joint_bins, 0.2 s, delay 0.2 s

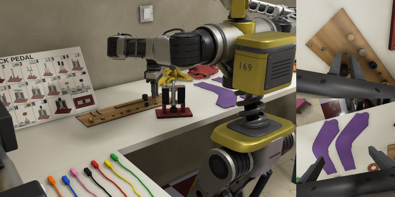R joints 100 78 -78 132 -73 105 -124, 299 -291 1052, 0 0 -100, 0 100 0, 110. L joints 85 15 -101 80 87 -76 103, 474 32 858, 0 0 -100, -60 80 0, 21. Torso joints 410. Base. Camera -619 805 1347, 78 -52 -36, -57 -82 -3

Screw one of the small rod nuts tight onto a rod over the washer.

128 128 128 128 128 128 128 255 126 129 127 128 126 130 129 48 128 128 128 128
